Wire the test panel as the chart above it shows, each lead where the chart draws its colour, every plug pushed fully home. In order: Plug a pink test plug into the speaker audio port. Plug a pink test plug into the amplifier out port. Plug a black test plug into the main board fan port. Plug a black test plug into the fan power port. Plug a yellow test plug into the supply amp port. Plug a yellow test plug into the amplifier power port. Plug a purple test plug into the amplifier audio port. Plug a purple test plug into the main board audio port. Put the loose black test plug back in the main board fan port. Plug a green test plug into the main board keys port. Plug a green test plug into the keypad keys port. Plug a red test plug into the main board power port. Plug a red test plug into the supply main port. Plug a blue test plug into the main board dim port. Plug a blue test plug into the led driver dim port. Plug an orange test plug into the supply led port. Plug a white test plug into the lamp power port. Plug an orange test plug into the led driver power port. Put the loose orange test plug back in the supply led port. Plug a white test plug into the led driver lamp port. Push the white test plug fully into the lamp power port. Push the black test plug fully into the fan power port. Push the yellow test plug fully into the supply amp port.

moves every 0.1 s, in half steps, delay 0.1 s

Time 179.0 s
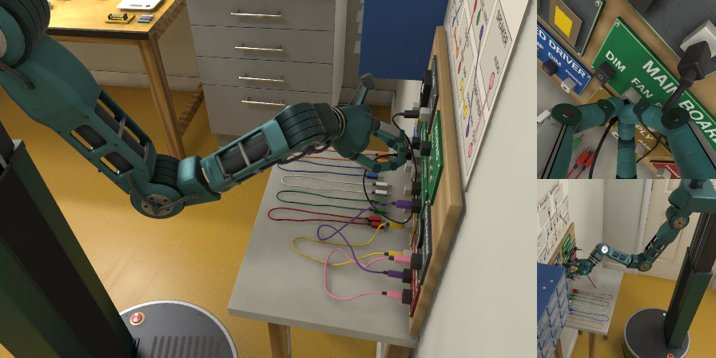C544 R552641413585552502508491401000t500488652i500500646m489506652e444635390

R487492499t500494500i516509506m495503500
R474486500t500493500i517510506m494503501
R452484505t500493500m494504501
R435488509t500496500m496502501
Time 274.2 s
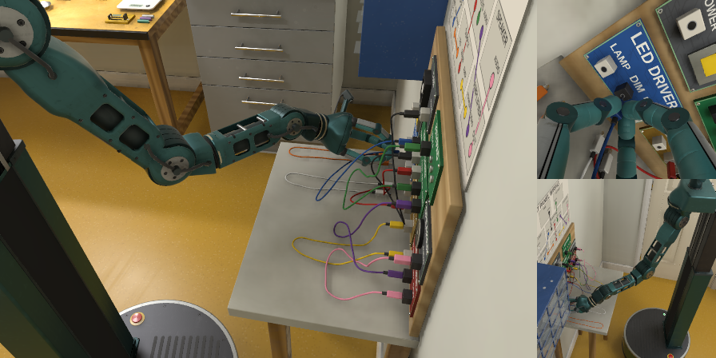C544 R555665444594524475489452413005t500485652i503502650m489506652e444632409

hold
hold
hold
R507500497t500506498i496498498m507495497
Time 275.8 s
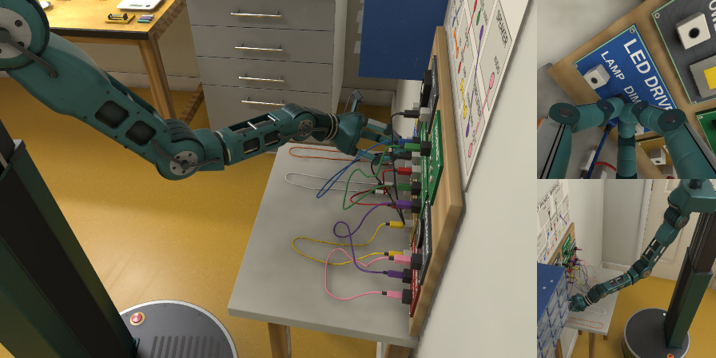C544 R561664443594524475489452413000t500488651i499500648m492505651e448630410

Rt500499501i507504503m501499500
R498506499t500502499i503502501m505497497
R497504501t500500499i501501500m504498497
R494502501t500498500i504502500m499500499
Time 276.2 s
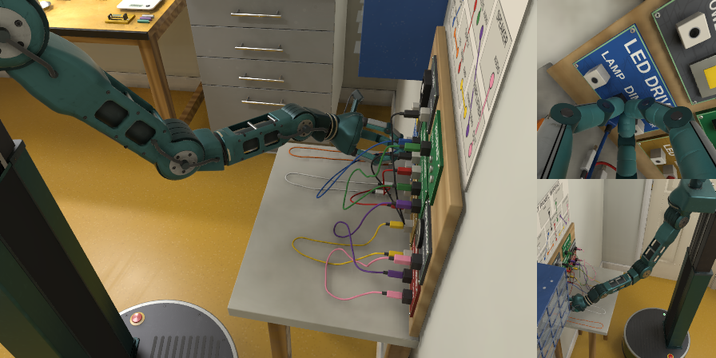C544 R561664443594524475489452413002t500488651i505503651m491505652e448630410

R485496502t500493502i511506502m493504501
R473486505t500496502i508504502m495503501
R459470512499500502500t500493502i508505502m493504501
R444458521501500506500t500502500i498499500m502499500
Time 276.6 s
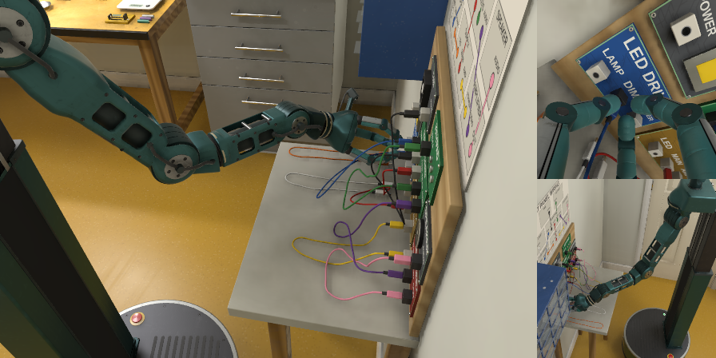C544 R555661444594524475489452413017t500483653i514508652m486508653e443632408

R427460530503498514500t500506500i496498500m504497500
R419470539505496522500
R428502547507496530500t500505500i496498500m504497500
R448536545508496533500t500504498i495497498m505497498
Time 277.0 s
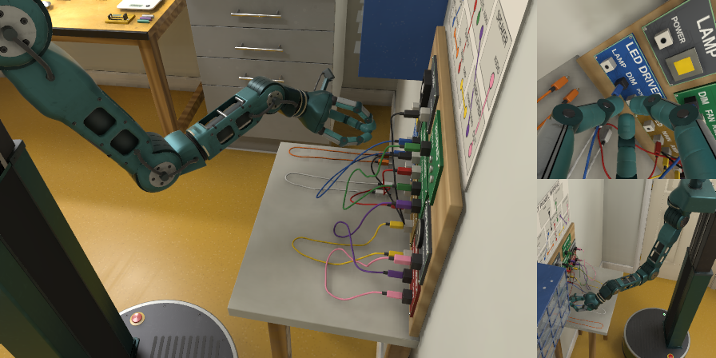C544 R539656452589539479499454411007t500489653i510506652m490506653e436635408

R483562532506496528500t500502500i498499500m502499500
R512572515504498519500
R531564503
R535548496502500504500
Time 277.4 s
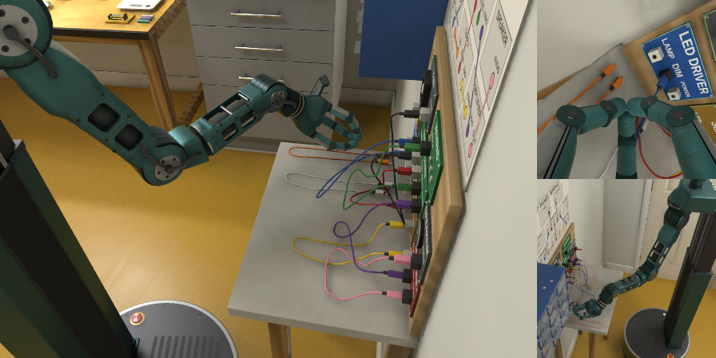C544 R540672456583552481507457410003t500491653i508505652m491505653e440633411

R528530494
R518518495
R508510498
hold
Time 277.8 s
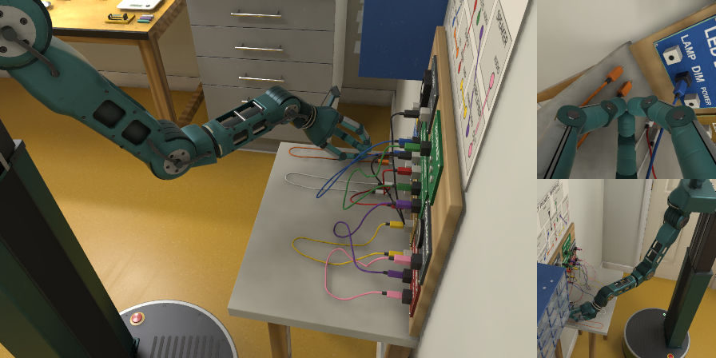C544 R544675455583553482507458410003t500491653i508505652m491505653e444631412

hold
hold
R504502498t500496500i503502500m497502500
R509504496t500497500i502501500m498501500
R518508495500502500500t500493500i507504500m494504500
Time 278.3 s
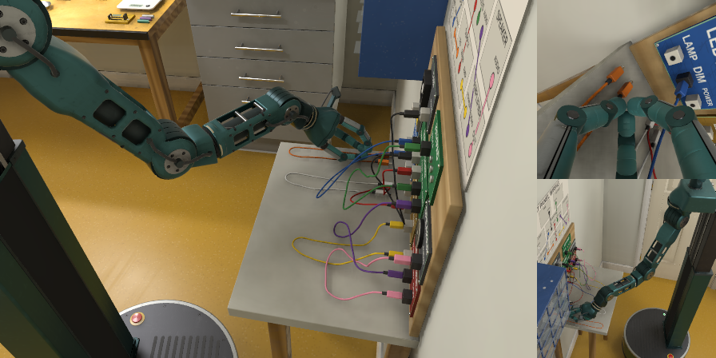C544 R544676455583553482507458410006t500489653i509505652m490506653e444631412

R520510494t500498500i502501500m498501500
R522514495t500494500i505503500m495503500
R522516495
R525512494
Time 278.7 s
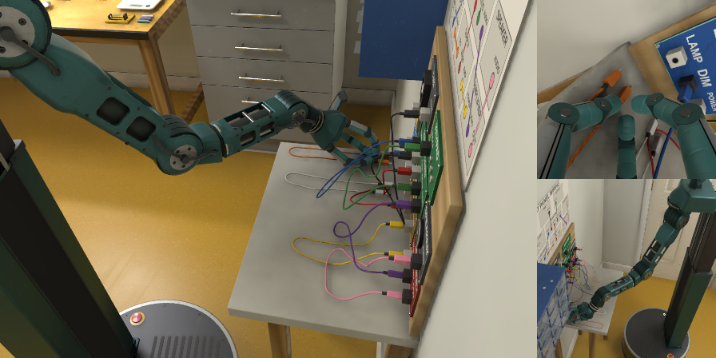C544 R549679454583553481506458410018t500482653i515508652m485508652e449628413

R523508493i502501500m498501500
R519504496
R514502497t500504500i498499500m503498500
R507502500t500502499i498499499m502499499
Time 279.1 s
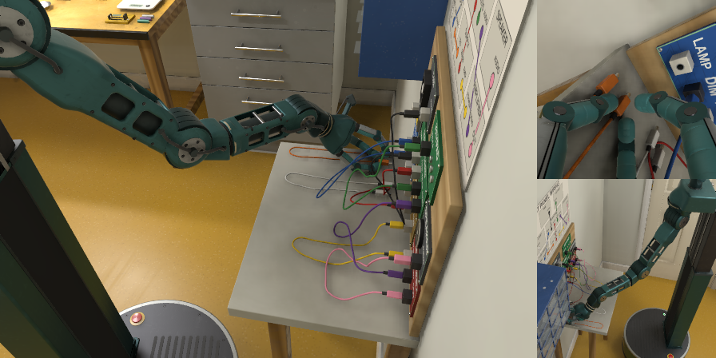C544 R553680453583553481506458410021t500481653i516509652m484509652e452626414

R503506499t500505497i494497497m506496497
R502508501t500506498i493496497m507496497
R500508500
Rt500503499
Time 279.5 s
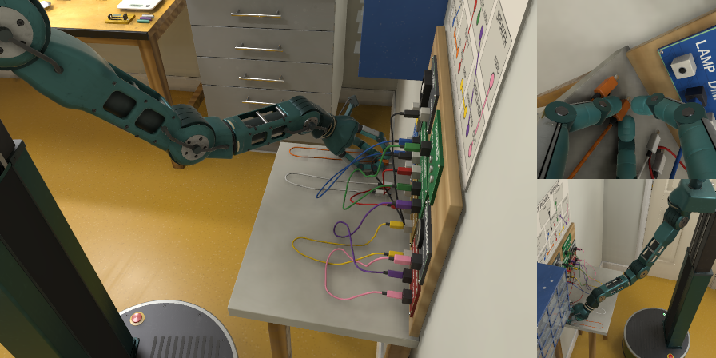C544 R554680453583553481506458410010t500486651i510506650m488507651e453625415

Rt500503499
R500506500499502502500
hold
R499504502
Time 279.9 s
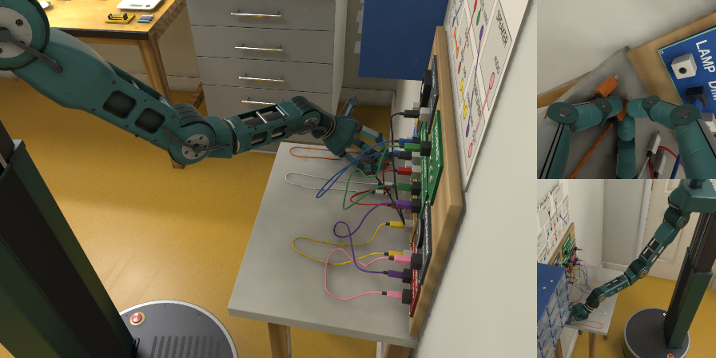C544 R554680453583553480506458410008t500486651i508505649m488507651e454625415

R494496501
R492486502
R486472503m504498498
R483464504t500501499i502501501m502499499
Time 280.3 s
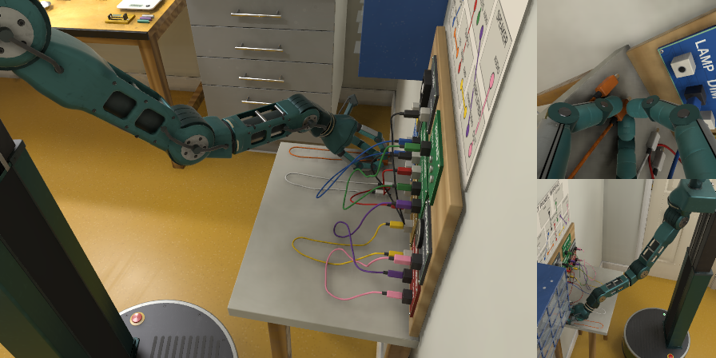C544 R553679453582553480506458410008t500486652i508505649m488507651e451627414

R487474501
hold
Rt500503499
hold
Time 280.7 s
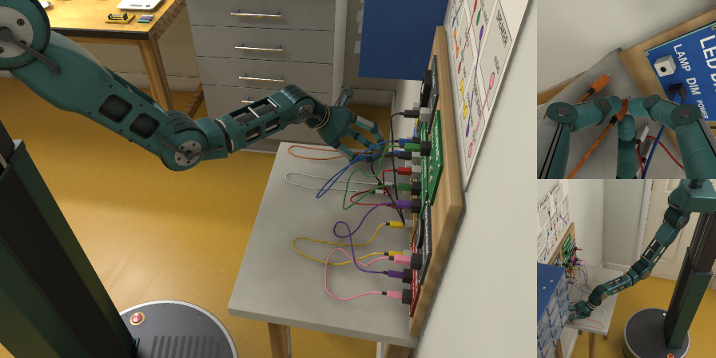C544 R551674454582553480506458410010t500485652i510506650m488507652e450628413

hold
hold
R493490500t500504498i498499499m505497497
R484478499i497498499m506497497
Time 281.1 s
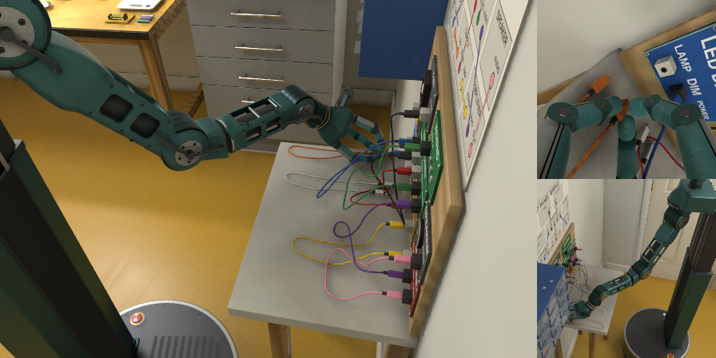C544 R551674454582553480506458410010t500486652i510506650m488507652e449628413

R471460498496500500500
R460444496490500501500t500504498
R457436489481500504500t500505498i498499499m507496497
R462440478471500508500t500506497i497498498m508495496
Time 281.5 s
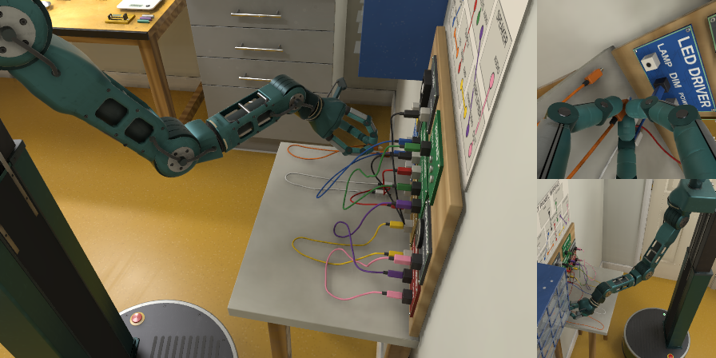C544 R544665453582553478506453412007t500486651i507504649m488507651e444631412

R473454457464500508500t500508497i496498498m510495495
R481474436461500509500t500509496i495497497m511494494
R492498419463502510500t500510495i495497497m512493493
R502514414467502508500t500511494i495497496m514492491
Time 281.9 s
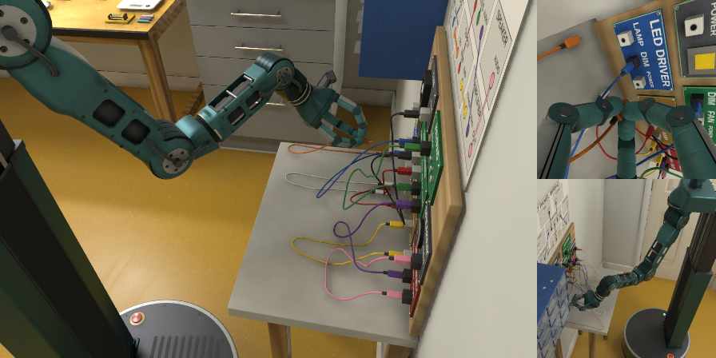C544 R539657442579550466510433426003t500487652i503502647m489506651e443632411

R516526415478500505500t500509496i498499499m512493494
R527532420489500503500t500505498i503502503m507496497
R536532431t500504498i505503503m506497497
R540526445t500505498
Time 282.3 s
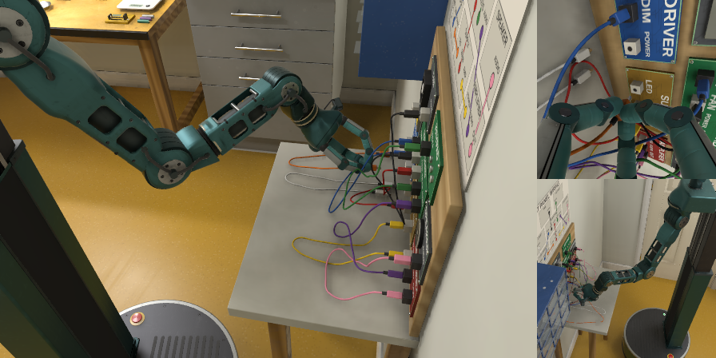C544 R542662425578548459512424436003t500487652i503501647m489507652e443633405

R534516465i502501501m507496497
R524508480
hold
R504500498
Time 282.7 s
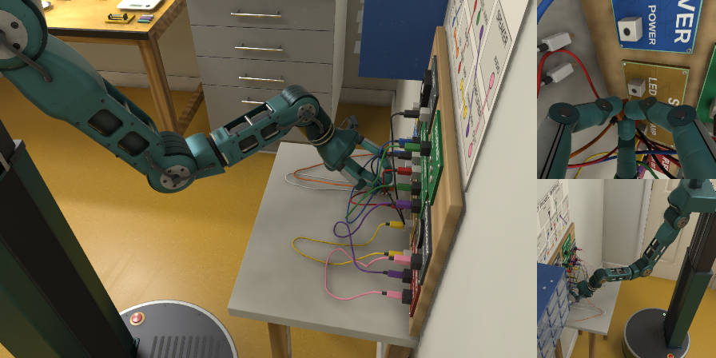C544 R549665418578547459512424436006t500486652i506503649m489507652e446632404

hold
hold
R506498502
R510498499
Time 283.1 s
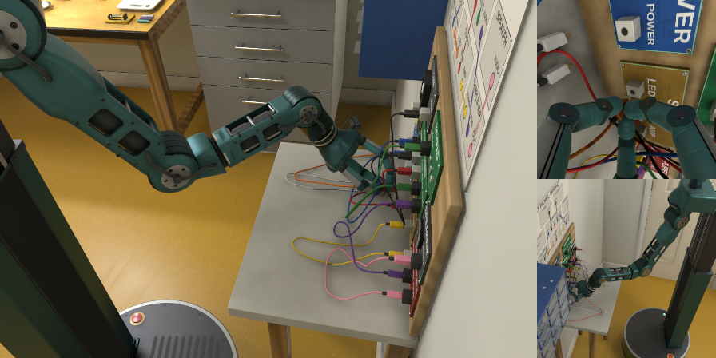C544 R550665418578547459512424436006t500486652i506503649m489506652e447632404

R511500497
R508502498
R507500500
R508498498
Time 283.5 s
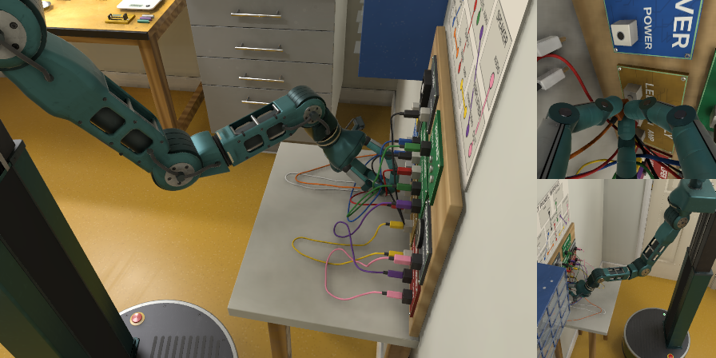C544 R551665417578548459512424436006t500486652i506503649m489506652e448631404

hold
Rt500507497i498499499m508495495
Rt500508496i497498498m510494494
Rt500510495i495497497m511493493
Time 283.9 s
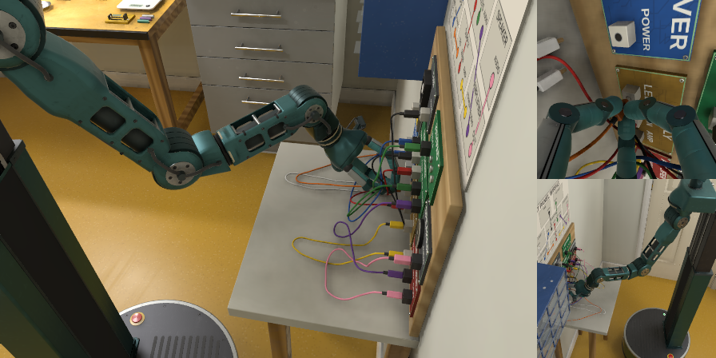C544 R552665417578548459512424436004t500486652i504502648m489506651e449631404

Rt500512494i494496496m514492492
R507500497t500513493i493496495m516491490
R511500497
R515500495i495497497
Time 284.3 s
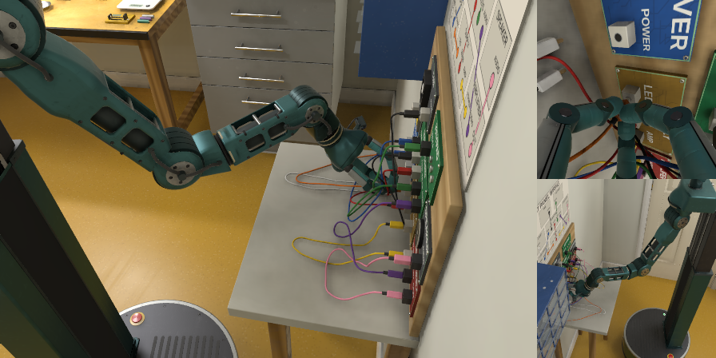C544 R552665417578548459512424436001t500487651i501501646m489506651e449630404

R518500495t500513494
R519500493500500500500
R520500494
hold
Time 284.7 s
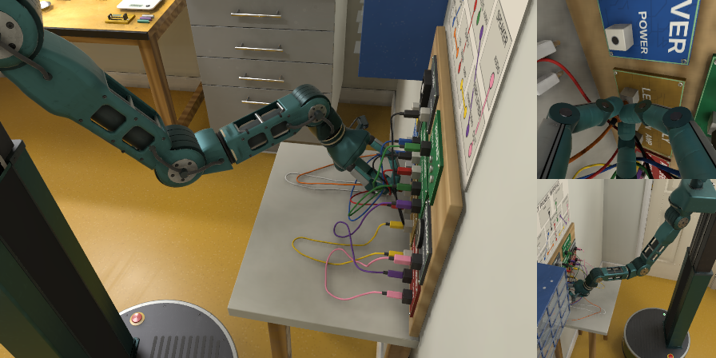C544 R553665417577548459513424436001t500487652i501500646m489506651e451630405

hold
hold
R513500494
hold
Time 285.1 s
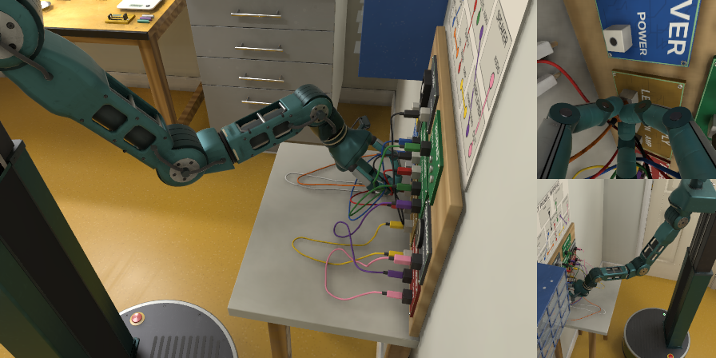C544 R554665417577548459513424436001t500487652i501500646m489506651e451629405

R510500495
R508500495
R504500498t500509496i499500500m512493494
R498498499t500502499i508504504m503498499
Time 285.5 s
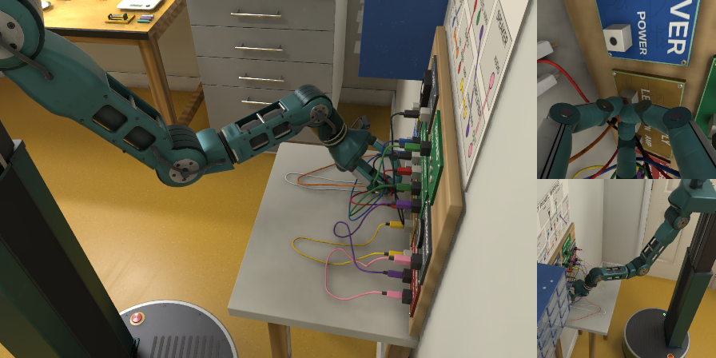C544 R554665417577548459513424436001t500487652i501500646m489506651e451630405

R491494504t500494501i515509506m495503501
R480486509t500497501i513508506m497502501
R465478523t500494500i511506503m494504500
R450474535t500497500
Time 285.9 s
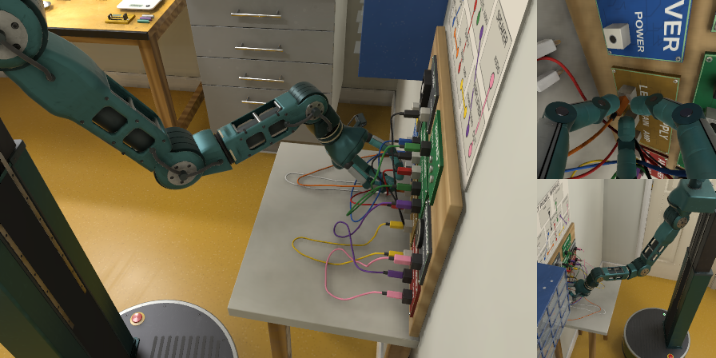C544 R548662420578548459513424436020t500481653i515509652m484509652e447631405

R441476548m497502500
R436482557503500499500m499500500
R439490563517500496500
R443498564530500493500
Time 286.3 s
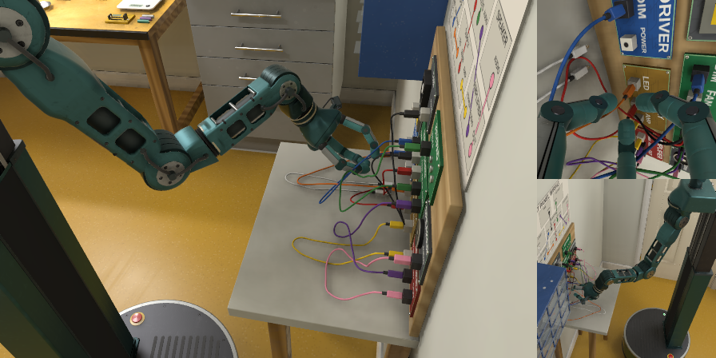C544 R537658431578549461512428432024t500480653i517510652m482510652e440634407

R449508562542500489500
R457512558550500489500
R470512545541500491500
R482508529530500493500
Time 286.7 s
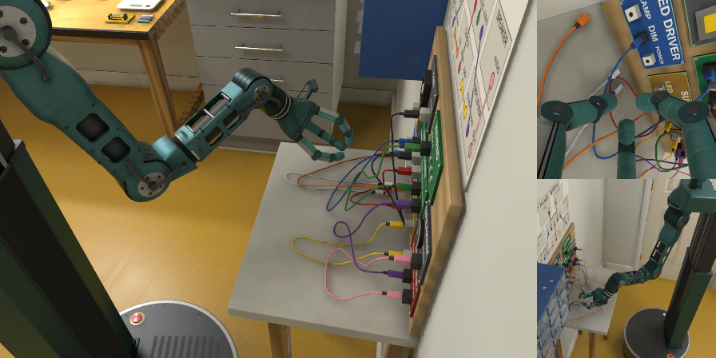C544 R527660443582553477507452413024t500480653i517510652m483510652e430638403

R491506514
hold
hold
R500500500500500500500
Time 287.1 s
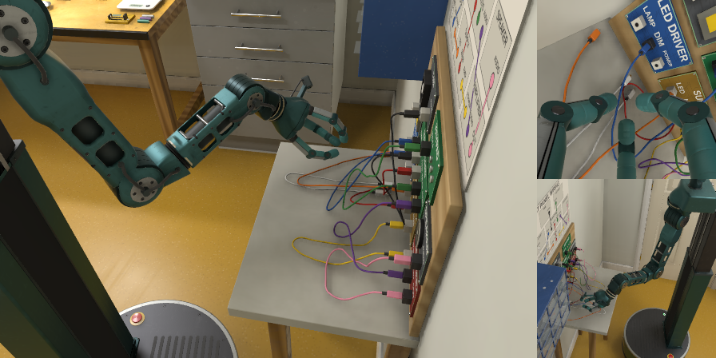C544 R526661445583553481506457410024t500480653i517510652m483510652e429638402

hold
hold
hold
hold
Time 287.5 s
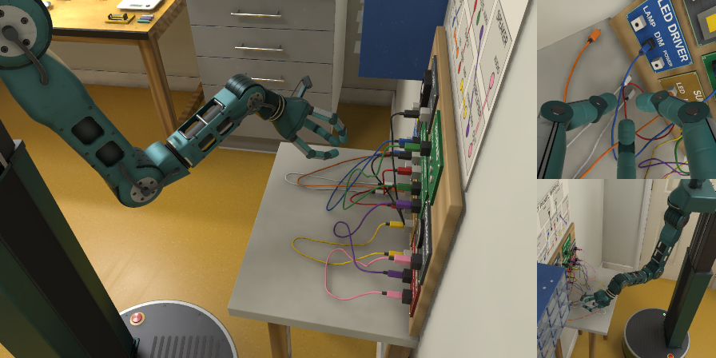C544 R526661446583553481506457410024t500480653i517510652m483510652e429638402

hold
R503506488t500505500i496498501m504498501
R507512478
R517522473t500505500i496498500m504498500
R529528473t500506500i494497500m505497500
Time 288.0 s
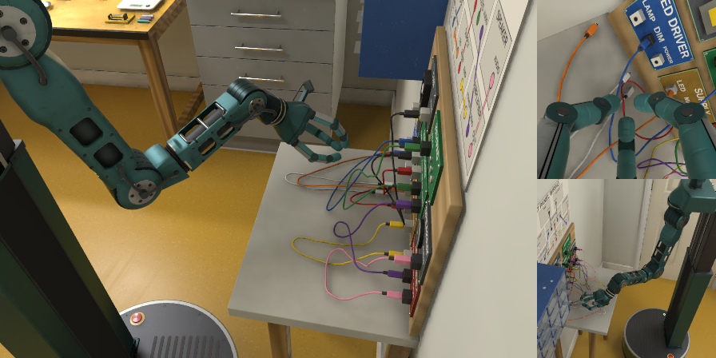C544 R528664442583553481506457410016t500485653i514508653m486508653e428639400

R541534476t500505500i494497500m505497500
R547536485t500501499i498499499m502499499
R547536489t500505497i493496496m507496496
R543532492t500501500i499499500m502499500
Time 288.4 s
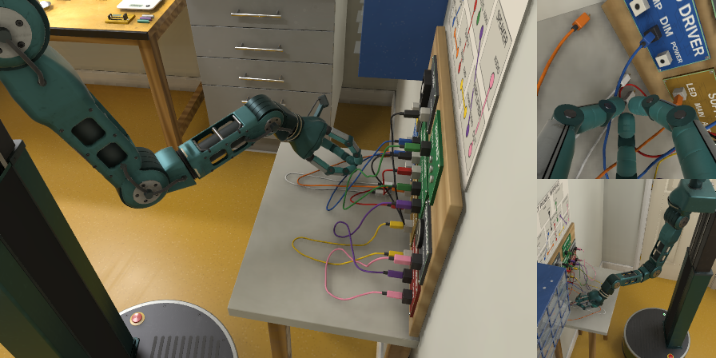C544 R537671438583553481506457410005t500489652i509505652m490505652e433637401

R531526491
R520516494
R509508496
R503502499
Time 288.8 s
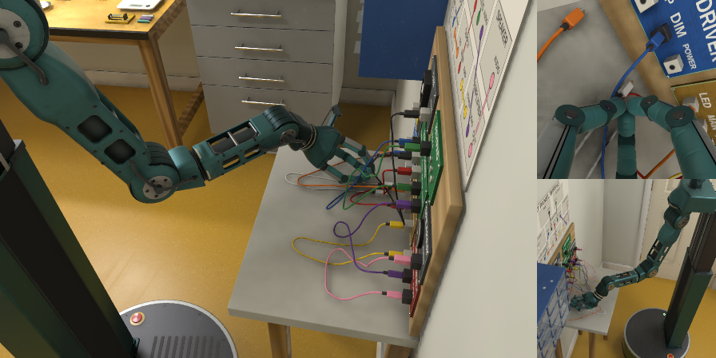C544 R543675437583553481506457410004t500490652i509505653m491505653e437636402

hold
hold
R506504502t500495500i504503500m496503500
R511512502t500498500i502501500m498501500
R515516502t500493500i506504500m494504500
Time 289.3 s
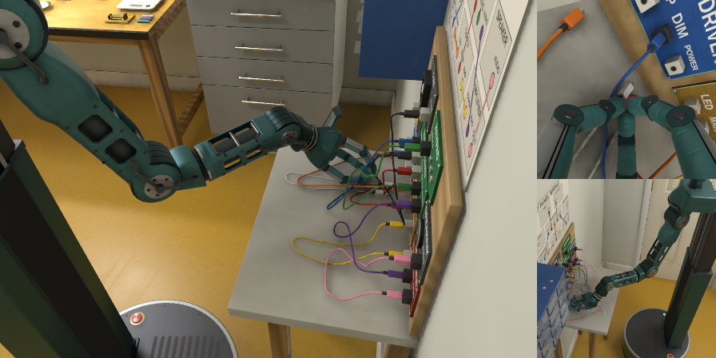C544 R544676437583553481506457410009t500487652i511506653m489506653e438636402

R519518500t500494500i506503500m494503500
R520514498t500493500
R519510496
R518506495
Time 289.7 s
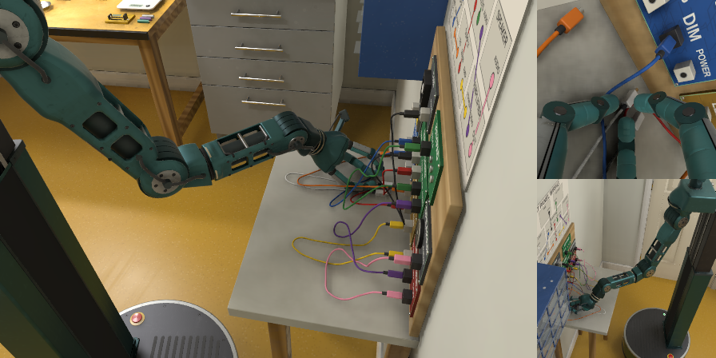C544 R548679437583553481506457410021t500481652i516509653m484509653e442634403

R517504496t500497501
R517504496
R518504495500500500500
R517504496t500498501
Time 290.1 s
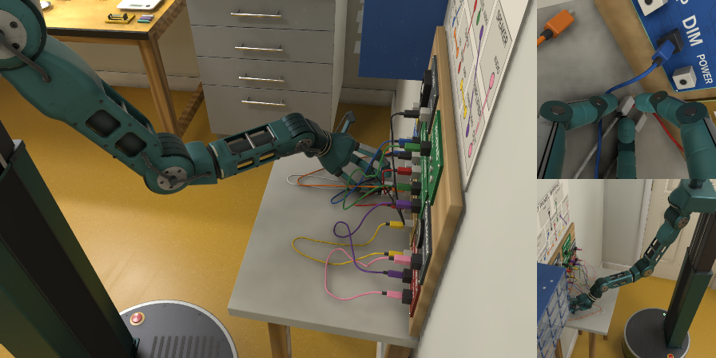C544 R551679436583553481506458410022t500481652i516510653m484509653e445633404

R512504496t500501501i497498500m503498500
R507506497t500504501i495497500m504497500
R504508498m505497500
R502510497t500505500i495497500m505497500
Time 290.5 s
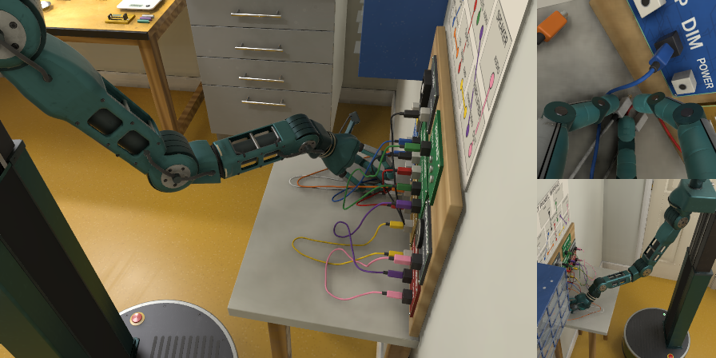C544 R552680436583553481506458410014t500484653i513507653m487508653e446632404

R503510495i498499499m502499499
Rt500504498i494497497m506497497
Rt500507497i492495495m509495495
hold
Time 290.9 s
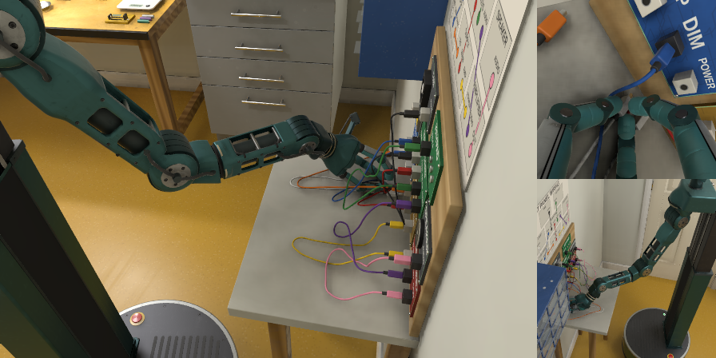C544 R553680436583553481506458410007t500486652i507504651m488507653e447632404

Ri496498498
R497504498
R494494498
R488482500
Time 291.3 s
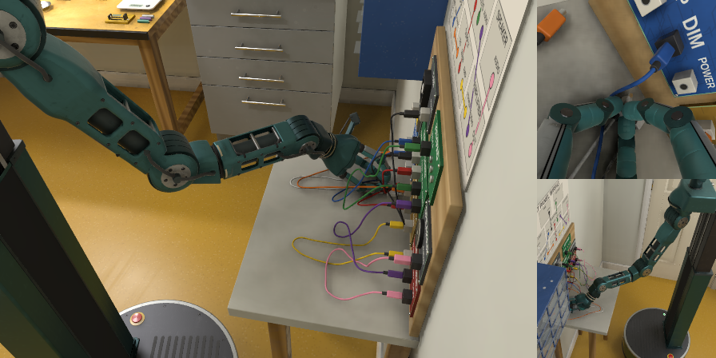C544 R552680435583553481506458410004t500487652i504502649m489507653e446632404

R485466502
R486468503
hold
R499496502
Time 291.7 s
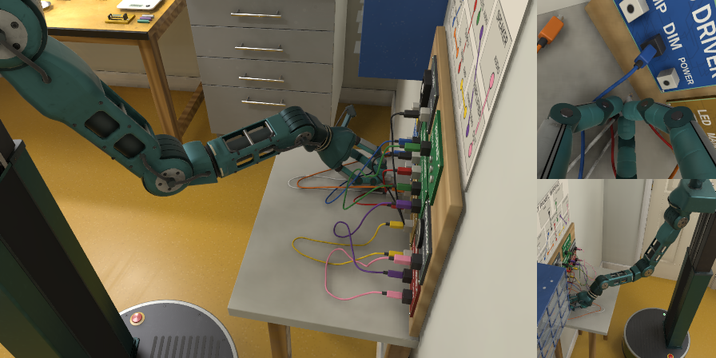C544 R550674436583553481506458410004t500487652i504502649m489507653e443633403

hold
hold
hold
R492490502t500507497i498499499m510494495
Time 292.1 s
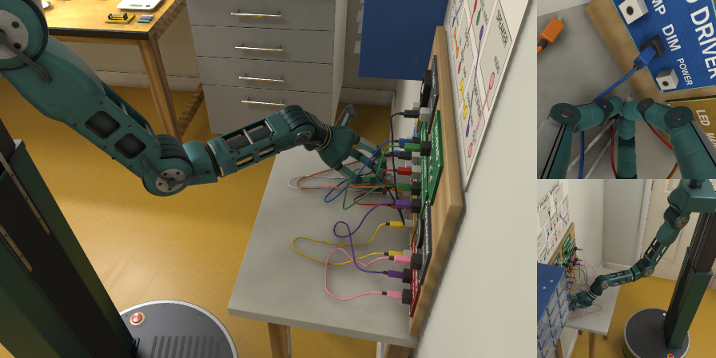C544 R550675436583553481506458410004t500487652i504502649m489507653e443633403

R483478504t500511495i493496496m515491492
R471462508503500499500t500513493i491495494m517490489
R464448513508500498500
R468434520518500495500t500513493m517490489
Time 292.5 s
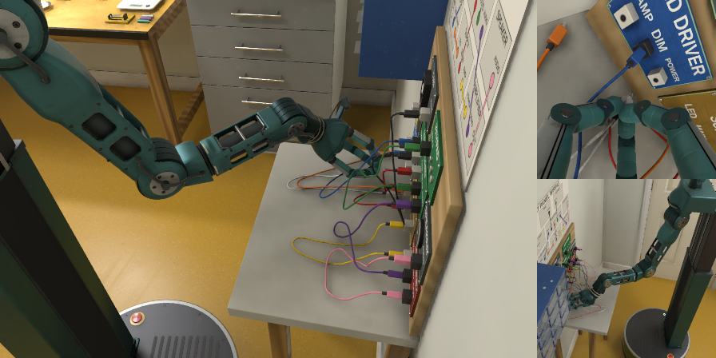C544 R544667438583553483506460409000t500487652i500500647m489506652e439635402

R477426528528500494500
R492426540533500492500
R505430548533500492500
R523434550528500494500
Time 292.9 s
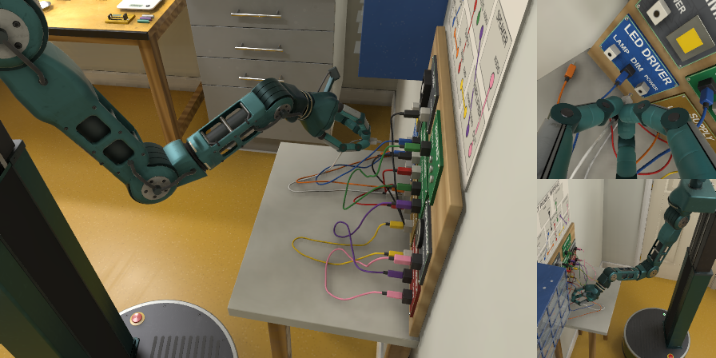C544 R542650447586551495505483402000t500487652i500500647m489506652e437636402

R538442545519500496500
R549458531511500497500
R553472517
R545486504
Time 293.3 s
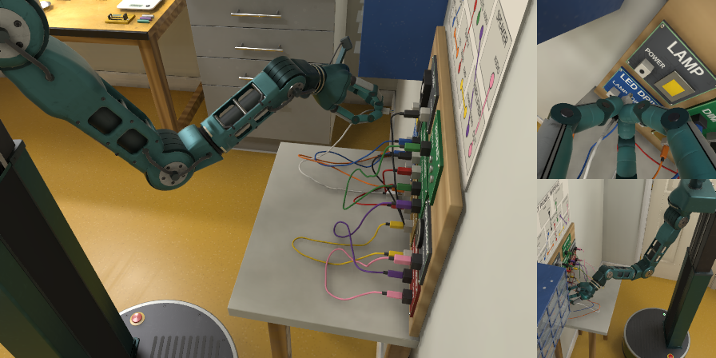C544 R553641453587550499504490401000t500487652i500500647m489506652e446631407

R531494496
R515498495
hold
R500500500
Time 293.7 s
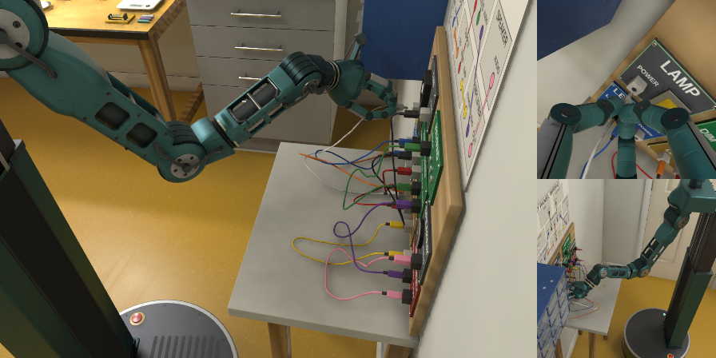C544 R556641453587550499504490401000t500487652i500500647m489506652e450630408

hold
hold
hold
hold
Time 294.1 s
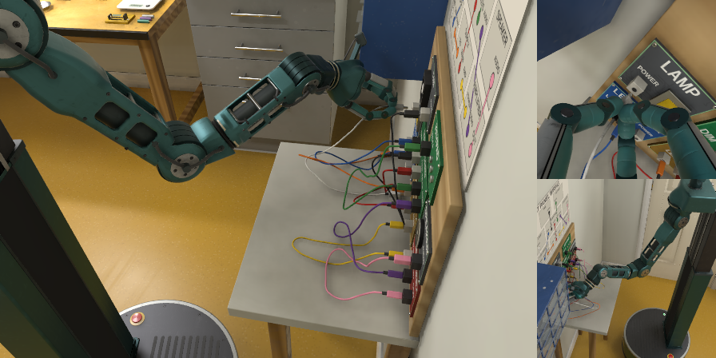C544 R556641453587550499504490401000t500487652i500500647m489506652e450630408

hold
hold
hold
hold
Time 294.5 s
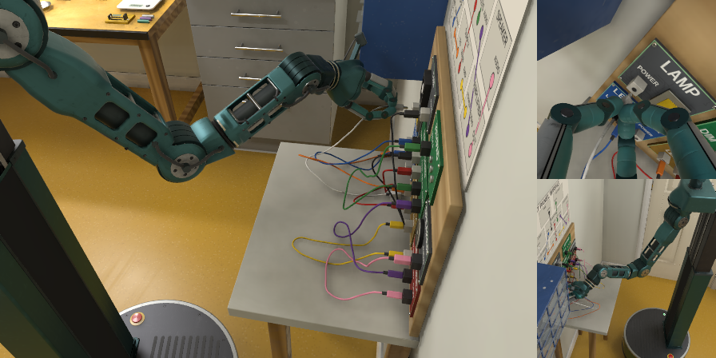C544 R556641453587550499504490401000t500487652i500500647m489506652e450630408

hold
R506500499500502500500
R513500499498506499500
R513500499
R508502498
